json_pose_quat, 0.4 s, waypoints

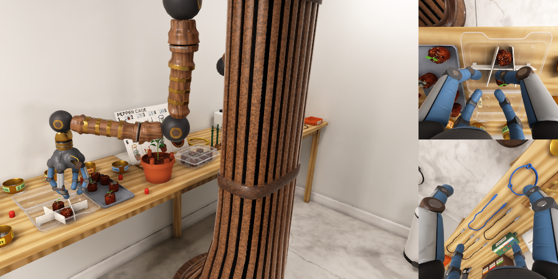R 281 -778 256, 1 0 -100, 100 -7 1, 195, tips 0 -110 179, 109 0 179, 0 109 179, -109 0 179. L 405 544 91, 1 0 -100, -70 72 -1, 50, tips 0 35 179, 35 0 179, 0 -35 179, -35 0 179. Base. Camera -740 989 702, 64 -70 -33, -73 -68 3
{"right": {"position": [0.281, -0.778, 0.256], "rotation": [0.003, 0.730, 0.683, 0.002], "gripper": 0.195, "thumb": [0.000, -0.110, 0.179], "index": [0.109, 0.000, 0.179], "middle": [0.000, 0.109, 0.179], "ring": [-0.109, 0.000, 0.179]}, "left": {"position": [0.405, 0.544, 0.091], "rotation": [0.006, -0.377, 0.926, -0.003], "gripper": 0.050, "thumb": [0.000, 0.035, 0.179], "index": [0.035, 0.000, 0.179], "middle": [0.000, -0.035, 0.179], "ring": [-0.035, 0.000, 0.179]}, "base": [0.000, 0.000, 0.000]}

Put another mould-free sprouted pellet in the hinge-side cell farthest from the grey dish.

{"right": {"position": [0.280, -0.777, 0.257]}, "left": {"position": [0.344, 0.407, 0.090], "rotation": [0.001, -0.377, 0.926, 0.000], "gripper": 0.051}}
